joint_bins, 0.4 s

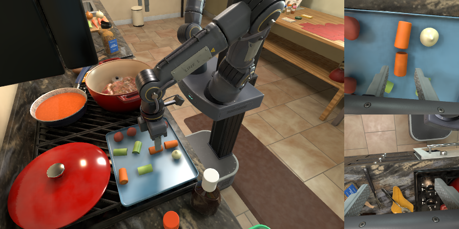R joints -4 -19 -6 98 -22 99 -6, 266 -345 302, 0 0 -100, 0 100 0, 110. L joints 21 24 12 97 -29 59 4, 461 334 64, 0 0 -100, 2 100 0, 43. Torso joints 588. Base. Camera 575 742 575, -29 -67 -68, -92 40 0

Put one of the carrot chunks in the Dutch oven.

128 128 128 128 128 128 128 255 129 140 123 134 122 110 133 100 128 128 128 128
